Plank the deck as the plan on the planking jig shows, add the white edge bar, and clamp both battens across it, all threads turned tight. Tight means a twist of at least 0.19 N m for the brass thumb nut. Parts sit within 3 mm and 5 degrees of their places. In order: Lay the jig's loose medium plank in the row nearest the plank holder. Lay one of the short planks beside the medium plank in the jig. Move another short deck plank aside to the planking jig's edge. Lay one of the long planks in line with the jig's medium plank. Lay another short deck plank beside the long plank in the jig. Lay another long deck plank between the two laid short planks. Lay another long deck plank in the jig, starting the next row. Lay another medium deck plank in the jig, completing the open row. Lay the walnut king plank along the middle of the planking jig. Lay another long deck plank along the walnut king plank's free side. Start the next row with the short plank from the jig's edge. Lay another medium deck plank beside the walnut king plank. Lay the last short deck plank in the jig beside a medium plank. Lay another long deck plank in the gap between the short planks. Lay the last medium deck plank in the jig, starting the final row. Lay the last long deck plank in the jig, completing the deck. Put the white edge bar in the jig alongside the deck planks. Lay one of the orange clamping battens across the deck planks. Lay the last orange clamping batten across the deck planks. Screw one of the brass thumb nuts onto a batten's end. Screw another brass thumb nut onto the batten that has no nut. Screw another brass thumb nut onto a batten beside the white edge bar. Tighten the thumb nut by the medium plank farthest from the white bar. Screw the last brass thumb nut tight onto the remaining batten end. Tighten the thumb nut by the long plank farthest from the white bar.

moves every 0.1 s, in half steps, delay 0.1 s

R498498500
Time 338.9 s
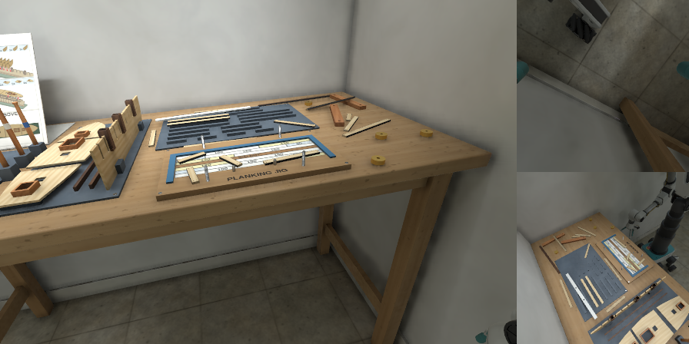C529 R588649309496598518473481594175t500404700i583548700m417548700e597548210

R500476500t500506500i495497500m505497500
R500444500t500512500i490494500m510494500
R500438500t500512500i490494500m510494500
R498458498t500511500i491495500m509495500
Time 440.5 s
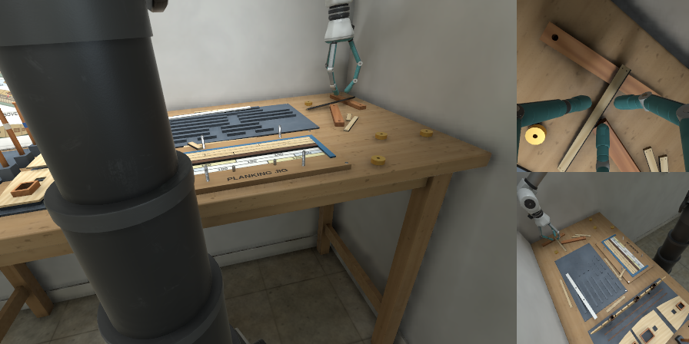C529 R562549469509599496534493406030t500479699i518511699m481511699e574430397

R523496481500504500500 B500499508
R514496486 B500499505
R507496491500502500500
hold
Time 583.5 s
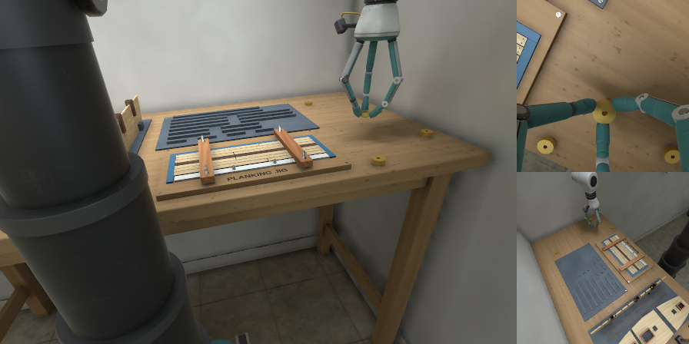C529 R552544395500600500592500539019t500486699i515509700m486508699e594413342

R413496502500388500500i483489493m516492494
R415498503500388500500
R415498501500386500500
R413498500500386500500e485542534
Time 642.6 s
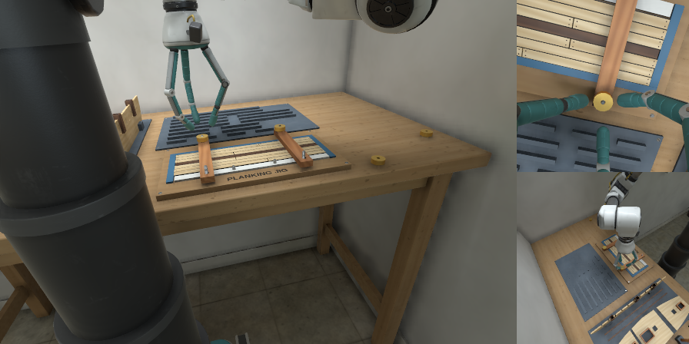C529 R465543387500600500400500507038t500475700i522512700m478513700e546489356

hold
hold
B500500495
B500501482
B501502465
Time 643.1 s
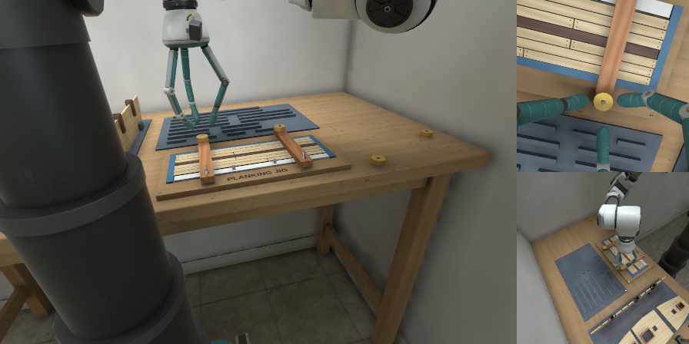C529 R466542387500600500400500508038t500475700i522512700m478513700e547489354

B501502450
B501502441
B501502440
B501502447
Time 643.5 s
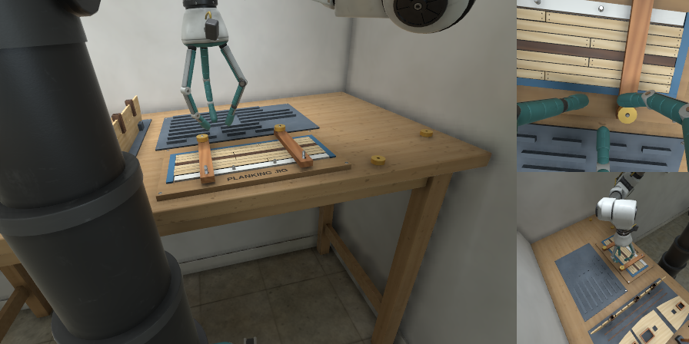C529 R478542384500600500403500524038t500475700i522512700m478513700e554489338

B501502460
B501501477
hold
hold
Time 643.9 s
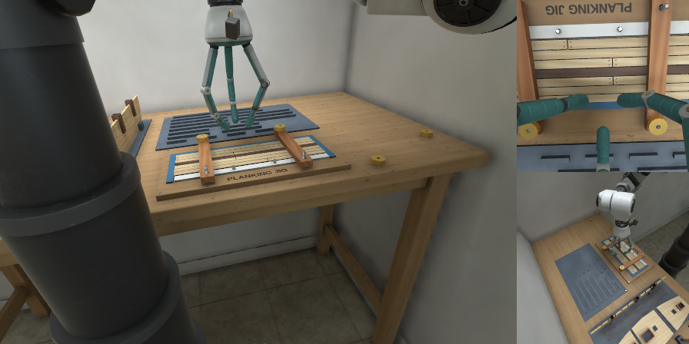C529 R486542381500600500406500533038t500475700i522512700m478513700e556489330

hold
hold
R505484497500498500500
R517470492500492500500
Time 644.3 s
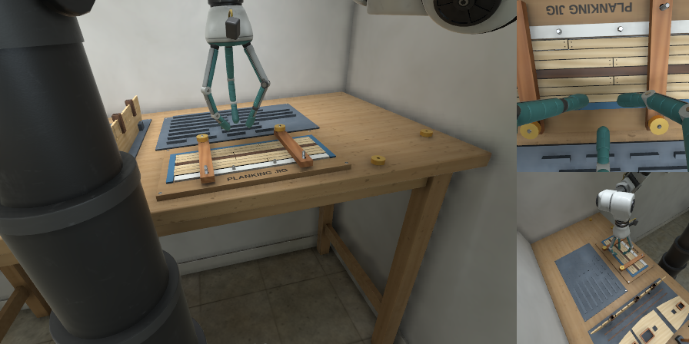C529 R486542381500600500406500533038t500475700i522512700m478513700e556489330

R549472484500472500500
R582482477500450500500
R607492470500424500500
R617496468500406500500
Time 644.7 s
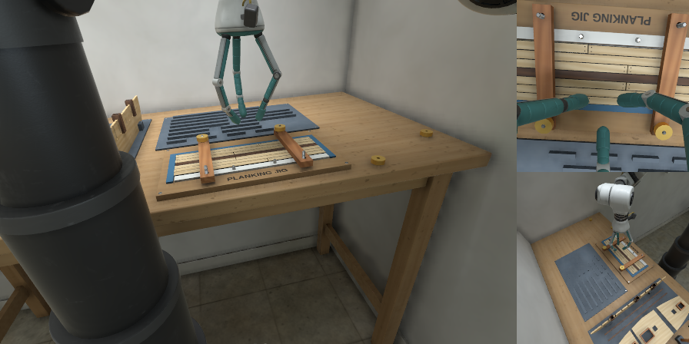C529 R495539379500600500401500514038t500475700i522513700m478513700e569479326

R613498467500396500500
R607498468500394500500
R603498470500394500500
R601498469500394500500
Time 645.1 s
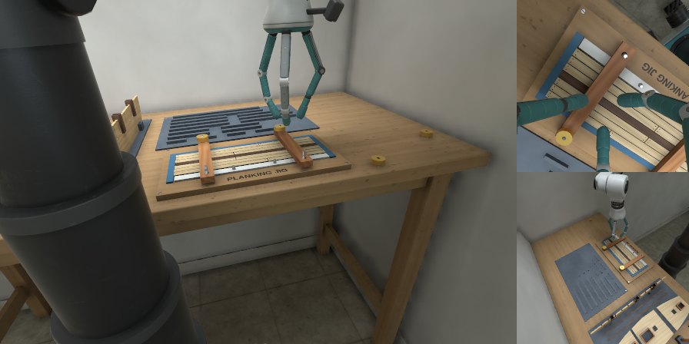C529 R516539374499600500412500453038t500475700i522513700m478513700e587457318

R601498471500394500500
R601498471500392500500
R603508470500392500500
R603522470500394500500
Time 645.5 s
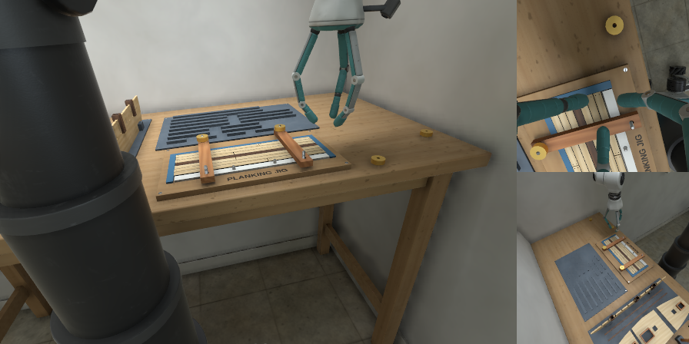C529 R534539369499600500458499409038t500475700i522513700m478513700e596435311

R595542473502408500500
R580556477502422500500
R557556484502444498500
R536546489500464498500
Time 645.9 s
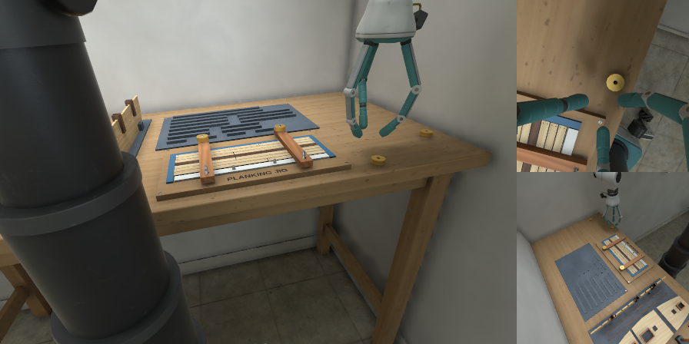C529 R551547365499600500511500401038t500475700i522513700m478513700e598425308

R515528492
hold
hold
hold
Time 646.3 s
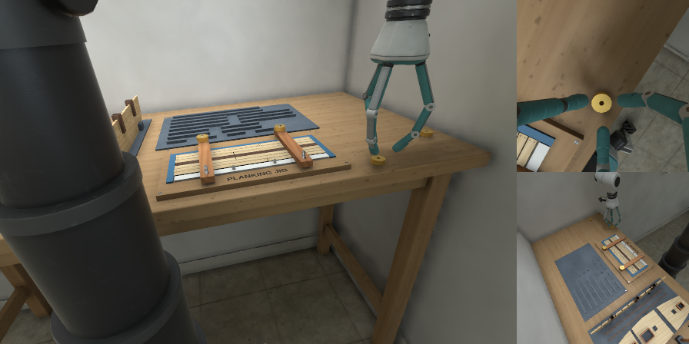C529 R554552364500600500522500402038t500475700i522513700m478513700e598426307

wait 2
R498506500
R498514500
R498522500
R496524499500500502500
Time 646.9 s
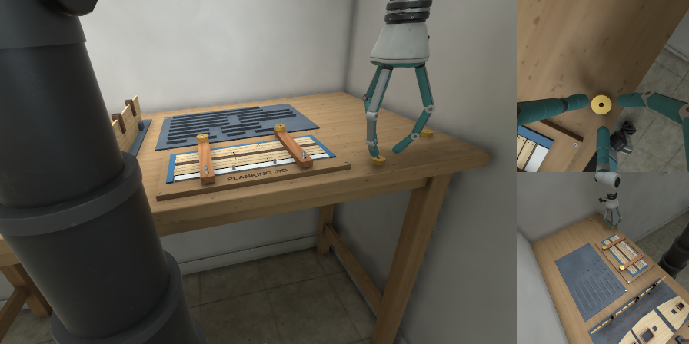C529 R554553364500600500522500402038t500475700i522513700m478513700e598428307

R496522499
R498518498
R496512497
R496508497
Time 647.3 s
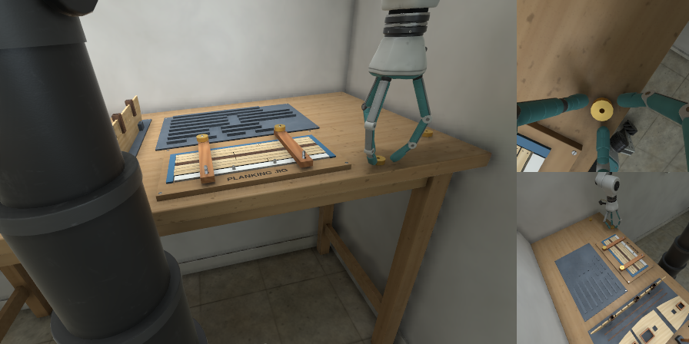C529 R554558364499600500522500402038t500475700i522513700m478513700e597431307

hold
hold
hold
Rt500503500i496498499m504498499
Rt500505500i494497499m505496499
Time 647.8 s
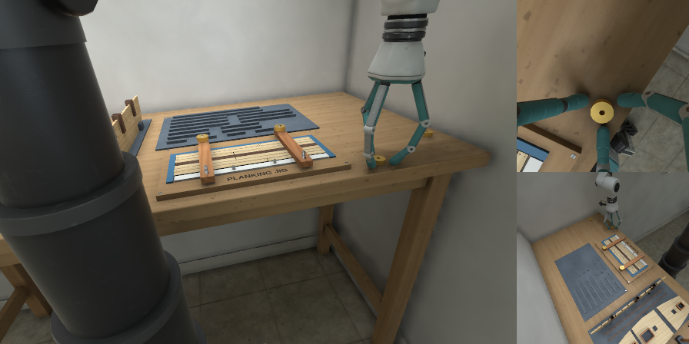C529 R554559364499600500522500402037t500475700i522512700m478513700e597432307

Rt500505500m505497500
Rt500505500i496498500m504497500
Rt500505500i496498500m504498500
Rt500505500i497498500m505497500
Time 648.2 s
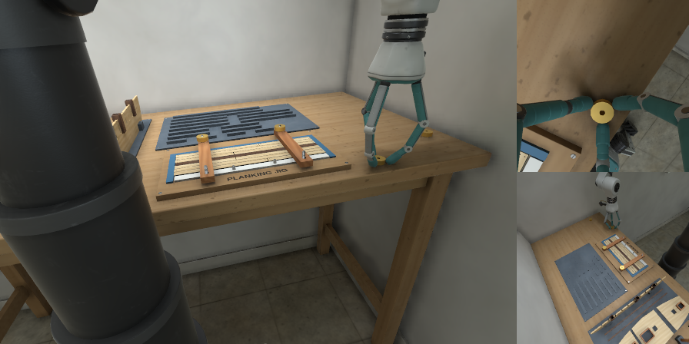C529 R554559364499600500522500402024t500482700i515509699m484509700e597432307

Rt500502499i498498499m503498499
Rt500506498i492495497m509495497
Rt500511496i486492495m514492494
Rt500513496i484491494m516491494
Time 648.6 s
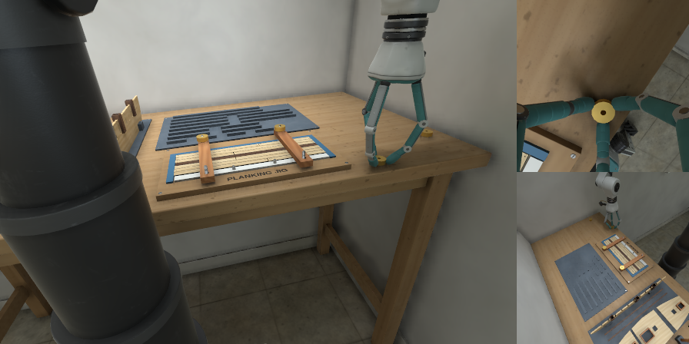C529 R554558364499600500522500402021t500483700i515509699m486508700e597432307

R498494500500498500500t500512496m515491494
R494480499500492500500
R488460498500480500500
R478448497500448498500m515492494
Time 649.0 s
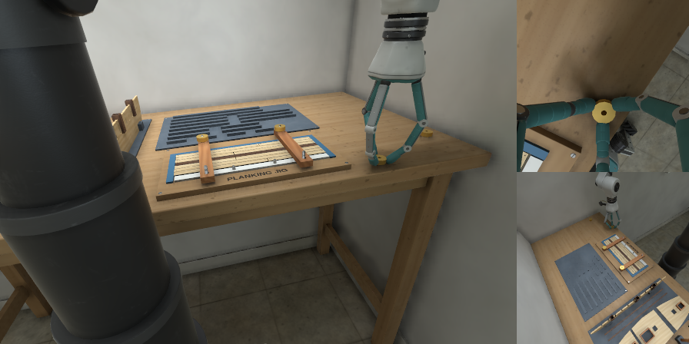C529 R554557364499600500524500403020t500485699i514509699m486508699e597430307

R468444496500418500500
R466450495500396500500
R467456493500390500500
R465466493500388500500
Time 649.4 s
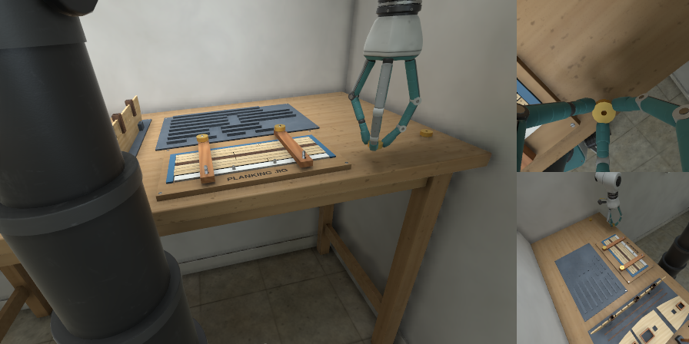C529 R549548364500600499567500426020t500485699i514509699m486508699e598426308

R460476495500388500500
R458486494500386500500
R456492494500386500500
R458496494500386500500
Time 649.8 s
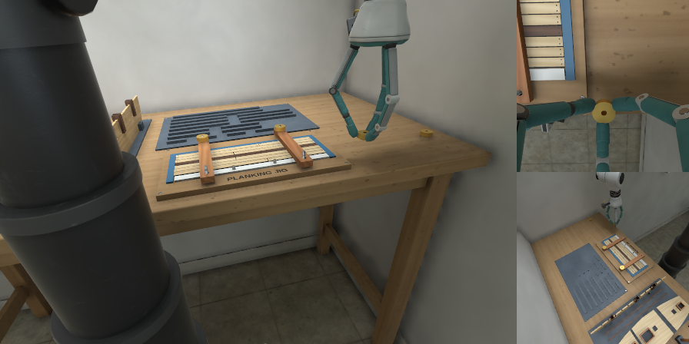C529 R543544363500600499599500486020t500485699i514509699m486508699e597429309

R458498494500388500500
R458498494500388502500
R458498494500386500500i484490493m516493494
R456498494500386500500
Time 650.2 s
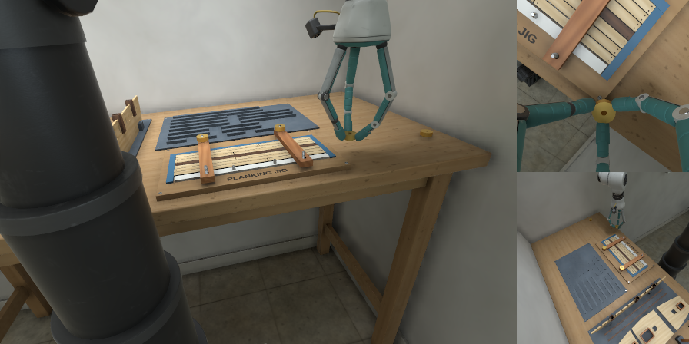C529 R536544362500600500585500552020t500485699i514509699m486508699e596434310

R454498494500386500500
R454498494500388500500
R453498492500388500500
R450498493500388500500
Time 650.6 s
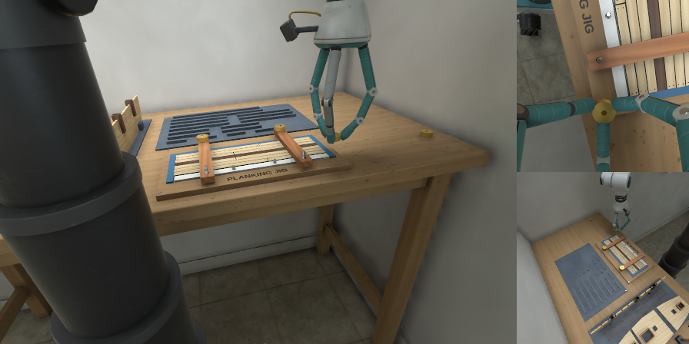C529 R528544361500600500532500595020t500485699i514509699m486509699e594440313

R446498493500390500500
R448506495500402500500
R454512494500422500500
R470512496500452500500
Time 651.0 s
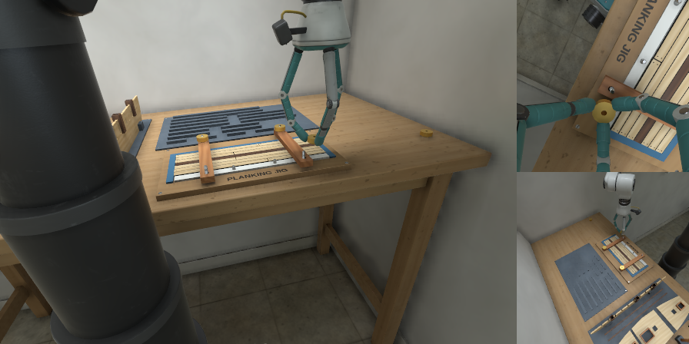C529 R520545360500600500470500595020t500485699i514509699m486509699e592447317

R484506496
hold
hold
R498498498500500500500
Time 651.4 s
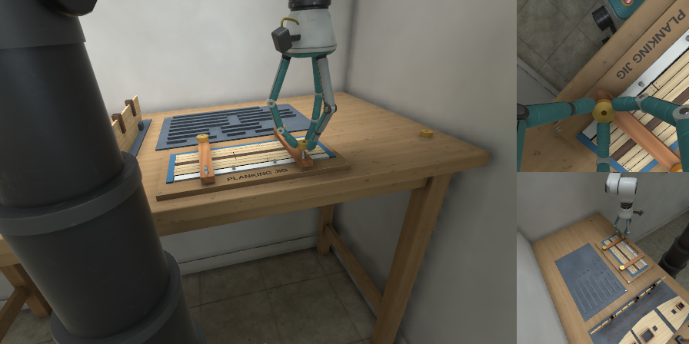C529 R517547360500600500456500590020t500485699i514509699m486509699e591449318

hold
R498500498
R500504498
R500506498
R498506498
R498506500
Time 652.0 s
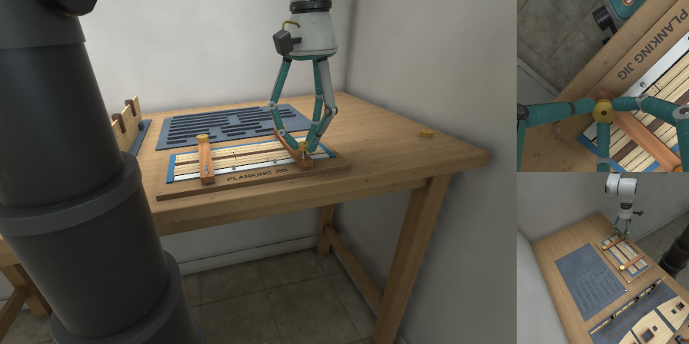C529 R518548360500600500456500590020t500485699i514509699m486509699e591449317

R496506499
R498504498
R498502498t500510497i484491494
hold
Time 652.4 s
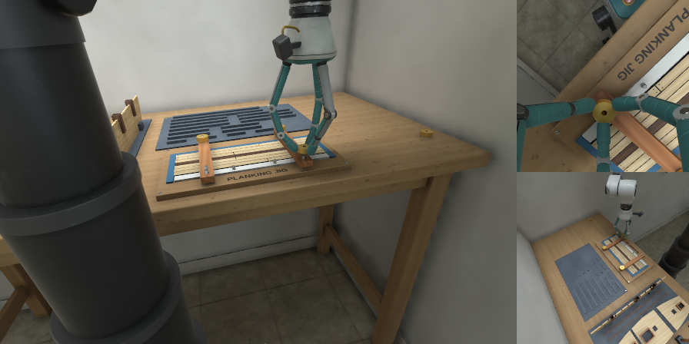C529 R517549360500600500456500590020t500485699i515509699m487509699e591450317

hold
R498502498
R498504498
R498508498
R498508498
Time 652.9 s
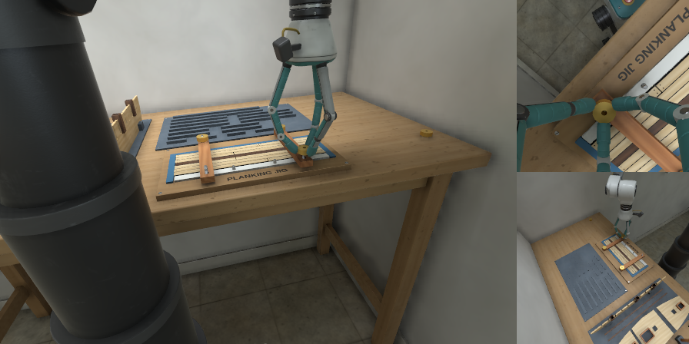C529 R517550360500600500456500590020t500485699i515509699m487509699e590450317

R498508498
R498504498500506500500
R498502498500546500500
R499498496500590500500
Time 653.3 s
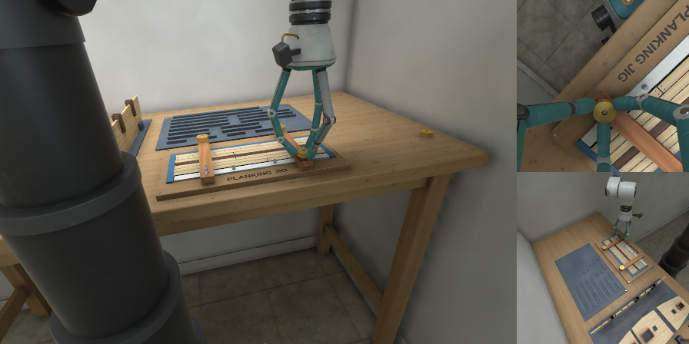C529 R517551360500600500463500593020t500485699i515509699m487509699e590451317

R499498496500622500500t501509497i482492494m514492495
R498498498500634498500
R496500497500636498500
R496500497500636500500
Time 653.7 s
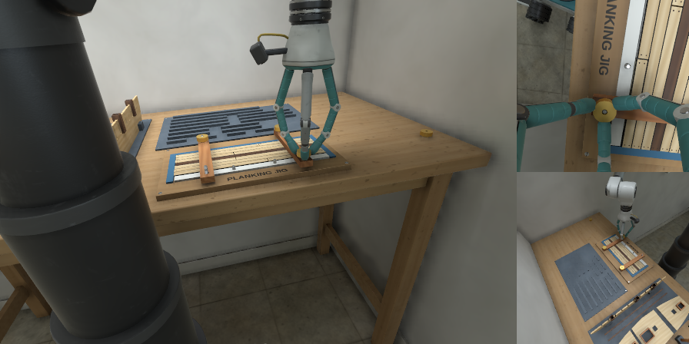C529 R517551360500600500538500593020t500485699i516509699m488509699e589453315

R496498497500636500500t501508498i483494494m512493496
R496498497500638500500t501509497i482493493m512492495
R496498499500638500500t501509497i481493493m513492495
R498498500500638500500t501510497
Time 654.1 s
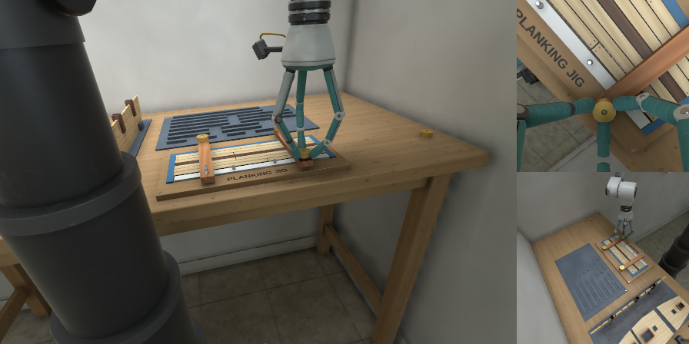C529 R517551360500600500594500534020t500484699i515509699m487508699e588456311

R498498500500638498500t501510497
R498498500500638498500
R498498500500636498500e486526466
R498498500500636500500
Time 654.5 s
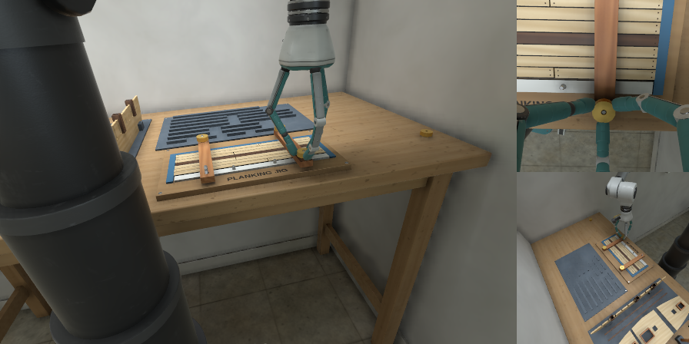C529 R517551360500600500588500453020t500484699i514509699m486508699e586461307

R498498500500638500500t501510497i481491493m514494495
R498498500500638500500
R498498500500638498500t501510497i483491494
R500498500500636498500e468542451
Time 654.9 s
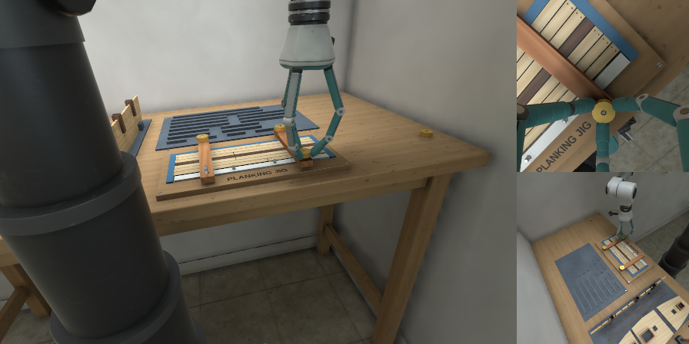C529 R517551360499600500524500403020t500484699i514509699m486508699e582467300

R500498498500636498500
R500498498500636498500
R500498498500638498500
R500498500500638498500
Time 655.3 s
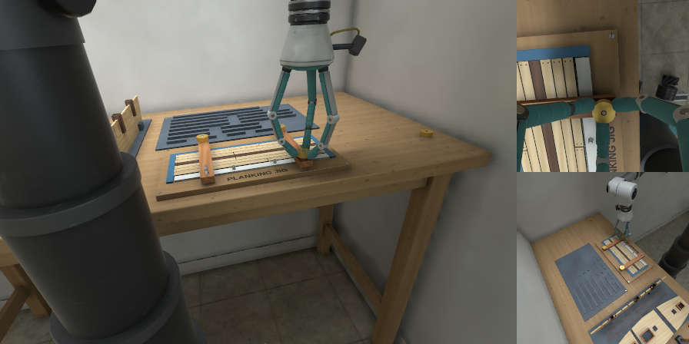C529 R517551360500600500445500417020t500485699i514509699m486508699e574476292

R500498498500638498500
R500498498500636498500e447538457
R500498498500636498500e473518474
R500498498500636498500e501496492
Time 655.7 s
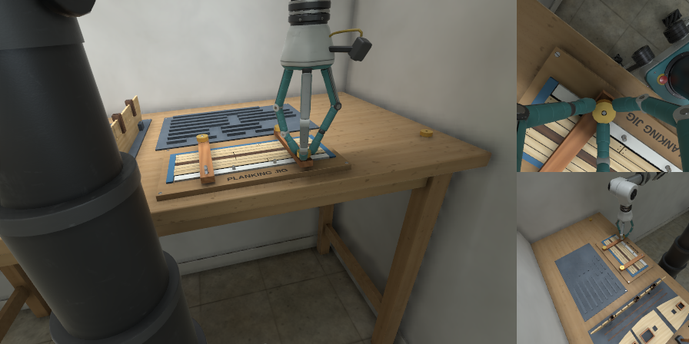C529 R517551360500600500401500485020t500485699i514510699m486509699e564484284

R500498498500636500500e492504487
R500498498500630500500
R498498498500592500500t501508497m515493494
R498498498
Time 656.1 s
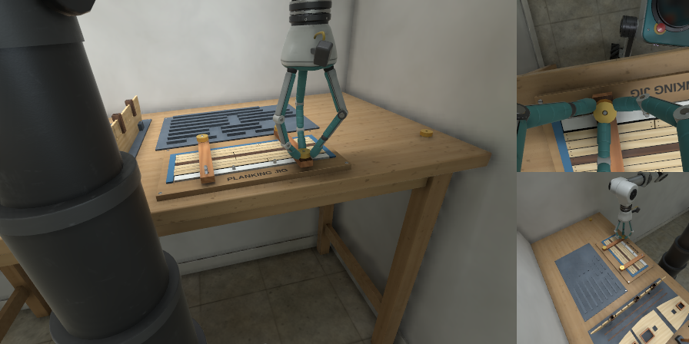C529 R517551360500600500418500557020t500485699i515510699m487509699e559488281

R498498498500514498500t501504499i488493496m510496497
Rt501505499i487493495m511495496
Rt501507498i485492494m513494495
R498498498500500500500t501506498i486493495m510495496
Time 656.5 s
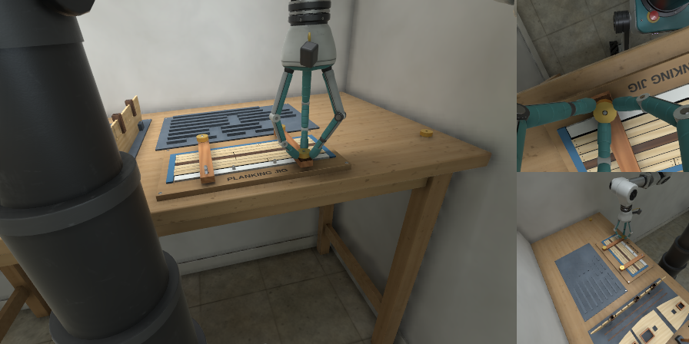C529 R517551360501600500422501562020t500485699i515510699m487510699e557488281

Rt500502500i495497499m504498499
Rt500499500i501500500m499500500
Rt500498500i501500500m499500500
Rt500498500i502501500m499501500
R498498500t500497500i502501500m498501500
Rt500494500i504502500m496502500
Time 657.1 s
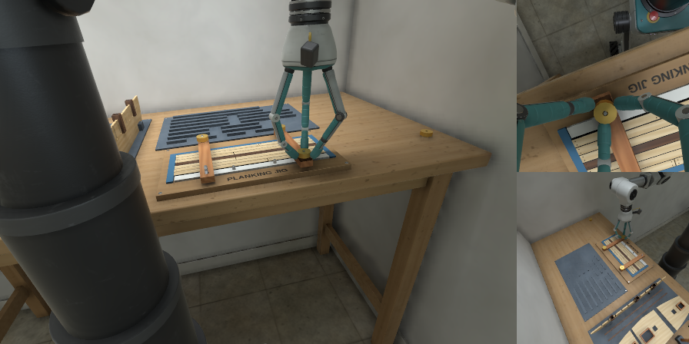C529 R518551360500600500422500562026t500482699i517511700m484511699e557488281

Ri503501500m496501500
hold
Rt500499500m498500500
Rt500499500
hold
R498498500500492500500
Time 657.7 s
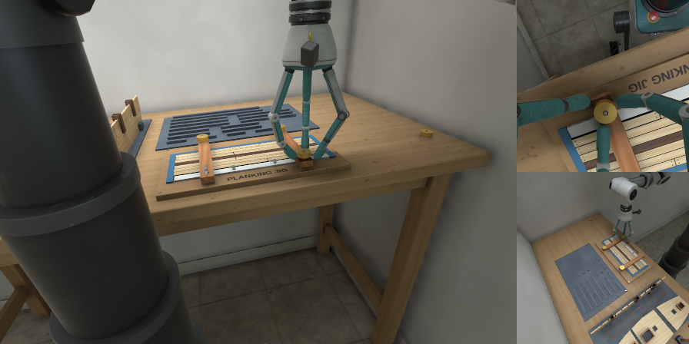C529 R518551360500600500422500562035t500476699i520512700m479512700e557488281

R496498499500454500500
R496498499500410500500
R496498499500378500500
R498498500500366500500
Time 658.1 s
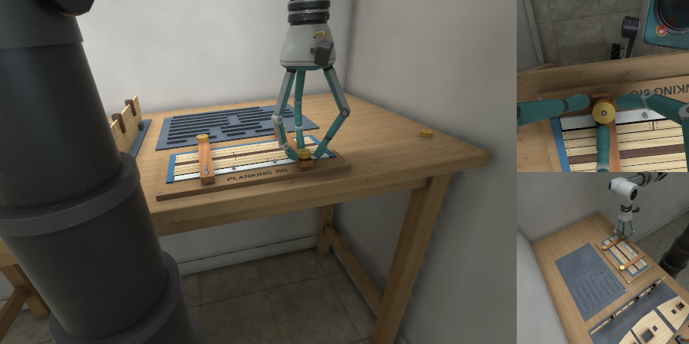C529 R517551360501600500403501523035t500476699i520512700m479512700e566483286

R498498498500364502500
R496498497500364502500
R496498497500364500500
R496498497500364500500
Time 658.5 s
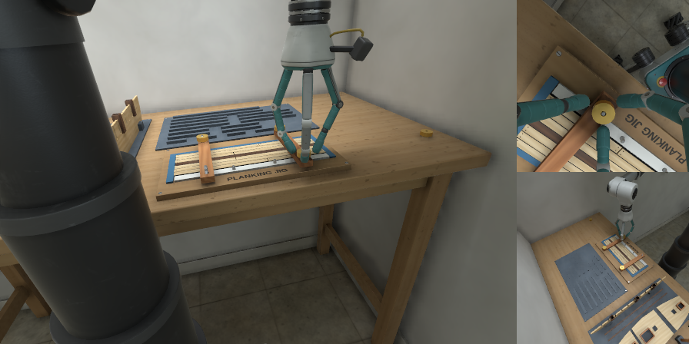C529 R517551360500600500417500444035t500476699i520512700m479512700e578472296

R498498498500364500500
R498498498498364500500
R498498500500362500500
R498498500500362500500
